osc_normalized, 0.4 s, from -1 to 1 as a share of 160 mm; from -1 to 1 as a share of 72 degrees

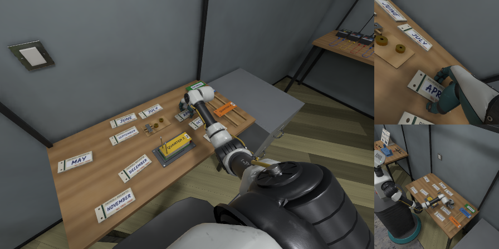R 594 -400 17, 0 -1 -100, 99 11 0, 63, tips 15 8 125, 24 85 125, 6 85 126, -10 40 66, -21 39 59. Base. Head -34 49. Camera 90 -39 659, 51 -38 -77, -56 -83 3

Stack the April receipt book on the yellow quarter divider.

[-0.004, -0.002, -0.016, 0.006, -0.001, 0.002, 0.20, 0.000, -0.007, -0.006, 0.000, -0.023, 0.000, 0.000, -0.026, -0.006, 0.000, 0.000, 0.000, 0.000, 0.000, 0.000, 0.000, 0.000, 0.000, 0.000, 0.000]
